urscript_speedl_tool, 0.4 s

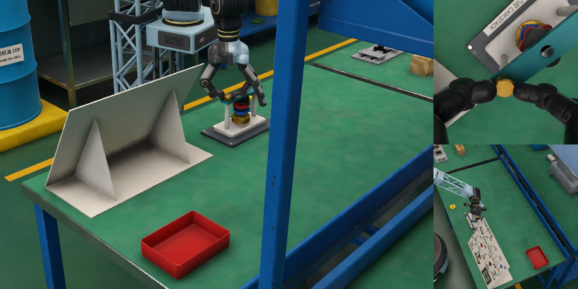R 46 663 1526, 3 100 0, 100 -3 6, 18, tips 0 -22 157, 30 99 174, 0 19 159, -30 96 176. Base. Camera 1640, 1 47 88, 100 -2 0

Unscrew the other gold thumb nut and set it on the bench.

speedl(in_tool([-0.002, 0.003, -0.001, 0.00, 0.02, -0.15]), a=5)
rq_move(250)
set_thumb([0.000, -0.008, 0.004])
set_index([0.000, -0.010, 0.006])
set_middle([0.000, 0.009, 0.004])
set_ring([0.000, 0.000, 0.000])
set_base([0.000, 0.000, 0.000])
